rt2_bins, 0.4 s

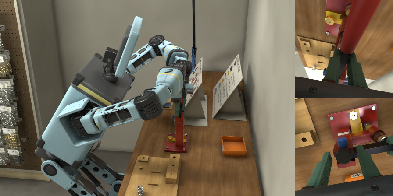R 467 -22 213, 1 0 -100, -1 100 0, 44. L 480 73 187, 0 -49 -87, 100 1 -1, 14. Base. Camera 617 -1642 1041, -16 89 -42, 99 17 -3

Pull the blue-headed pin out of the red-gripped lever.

0 114 128 124 128 100 128 152 128 128 128 128 128 128 255 128 128 128
